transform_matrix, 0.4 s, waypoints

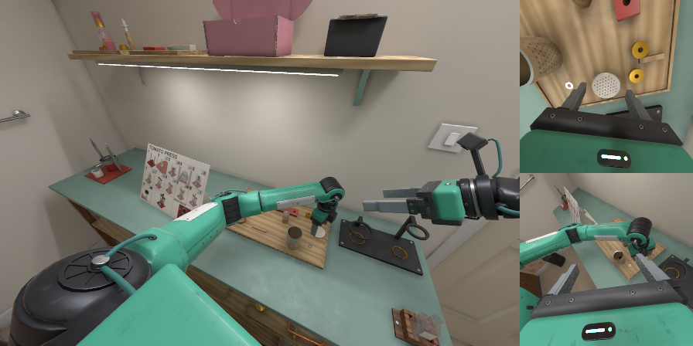R 510 -17 385, 13 81 -58, 91 -33 -25, 110. L 648 100 46, 0 0 -100, 97 -24 0, 75. Base. Camera 129 49 658, 67 46 -58, 56 -83 0
right matrix: 0.390 0.911 0.131 0.510 0.492 -0.326 0.807 -0.017 0.778 -0.251 -0.576 0.385; gripper: 0.110
left matrix: 0.243 0.970 -0.001 0.648 0.970 -0.243 -0.002 0.100 -0.002 -0.001 -1.000 0.046; gripper: 0.075
base: 0.000 0.000 0.000

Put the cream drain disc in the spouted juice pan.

right matrix: 0.389 0.912 0.131 0.510 0.492 -0.326 0.807 -0.017 0.779 -0.250 -0.575 0.385
left matrix: 0.243 0.970 -0.001 0.648 0.970 -0.243 -0.002 0.100 -0.003 -0.001 -1.000 0.026
